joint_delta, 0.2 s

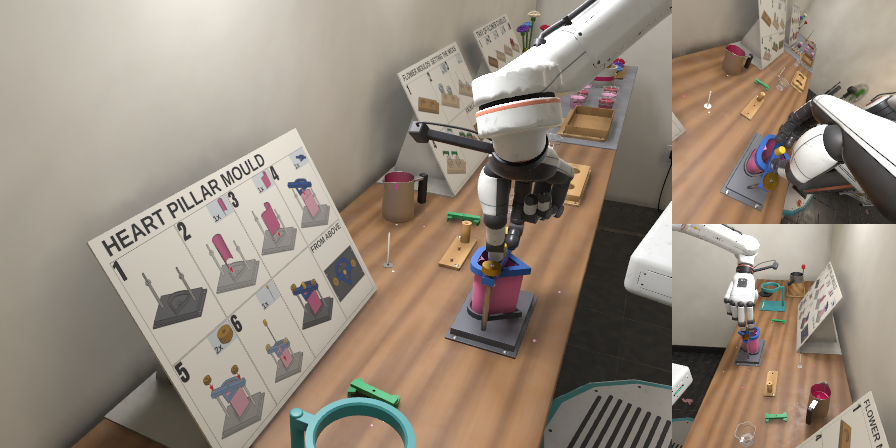R joints -69 27 92 -60 118 111, 320 398 136, 0 -5 -100, 22 -98 5, 29, tips 21 40 176, 33 90 178, 9 90 178, -14 58 86, -31 57 78. Torso joints 426. Base. Camera 25 1139 560, 56 -69 -46, -77 -63 0

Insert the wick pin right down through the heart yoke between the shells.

R499497496494511491512t500491500i500505500m500505500r500497505l501499505 B500500500
